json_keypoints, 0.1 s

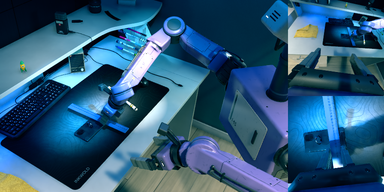R 553 -357 50, 30 -27 -91, -67 -74 0, 33. L 482 56 290, 49 -66 -57, -80 -60 1, 94. Camera 661 641 997, -21 -75 -63, -97 23 4
{"right": {"points": [516.7, -324.0, 159.5, 570.4, -337.5, 49.8, 534.9, -376.3, 49.9]}, "left": {"points": [423.1, 134.7, 358.7, 436.1, 21.3, 290.8, 527.2, 89.8, 289.5]}}

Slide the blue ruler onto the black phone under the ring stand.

{"right": {"points": [516.4, -324.8, 158.3, 559.6, -350.7, 48.9, 546.0, -365.4, 48.8]}, "left": {"points": [422.6, 134.9, 358.9, 435.6, 21.5, 291.0, 526.7, 90.0, 289.7]}}
